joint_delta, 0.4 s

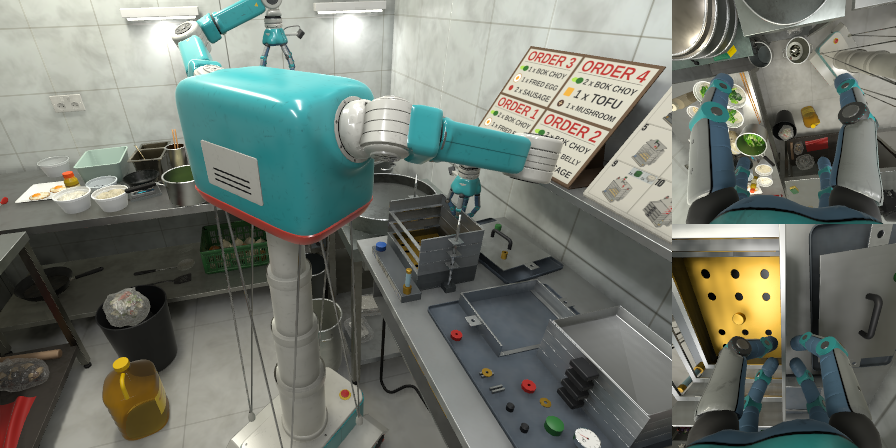R joints 57 54 -70 93 76 -76 130, 467 -282 168, -1 1 -100, 16 -99 -1, 23, tips 0 -18 123, 19 0 123, 0 18 123, -18 0 123. L joints 85 88 -54 99 -70 112 -54, 397 416 536, 0 0 -100, 0 -100 0, 126, tips 0 73 123, 73 0 123, 0 -73 123, -73 0 123. Torso joints 658. Base. Camera -541 -649 746, 65 56 -52, 65 -76 -2

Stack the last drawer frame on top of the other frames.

R524527521534529462503499t500500500i500500500m500500500r500500500 B500500500
